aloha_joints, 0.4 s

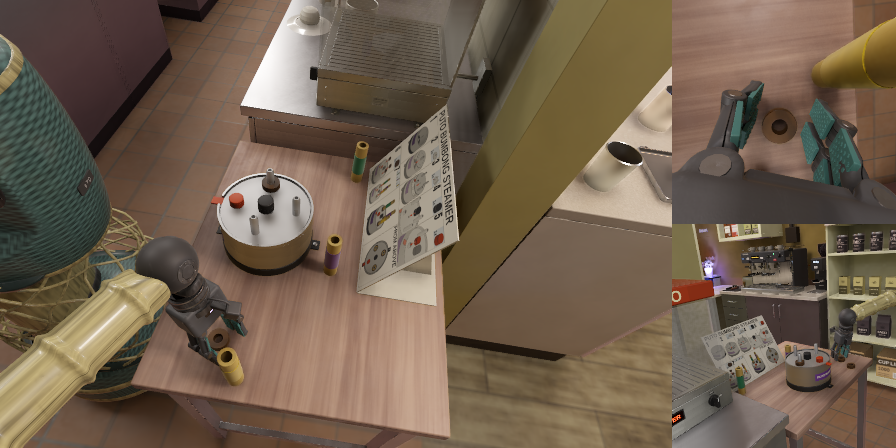R joints 122 70 61 137 82 85 96, 557 -324 30, 24 -14 -96, -52 -85 -1, 56. Torso joints 461. Camera 710 -580 756, 7 61 -79, 100 1 10
[2.121, 1.228, 1.072, 2.384, 1.430, 1.482, 1.682, 0.50, 0.461]

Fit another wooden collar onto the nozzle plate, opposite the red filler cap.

[2.121, 1.222, 1.070, 2.384, 1.427, 1.487, 1.686, 0.30, 0.461]
